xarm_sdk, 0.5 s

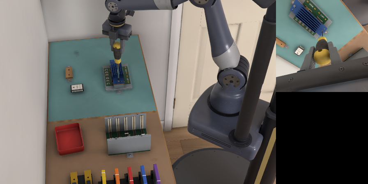R 523 125 221, 1 1 -100, -99 -17 -1, 31. Base. Camera -256 1214 1245, 38 -61 -69, -85 -53 0
arm.set_servo_cartesian([523.1, 124.9, 221.1, -179.7, 0.3, -80.4])
arm.set_gripper_position(239)
base.move(0.0, 0.0, 0.0)

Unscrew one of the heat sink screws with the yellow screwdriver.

arm.set_servo_cartesian([519.5, 126.0, 221.6, -180.1, 0.0, -147.7])
arm.set_gripper_position(0)
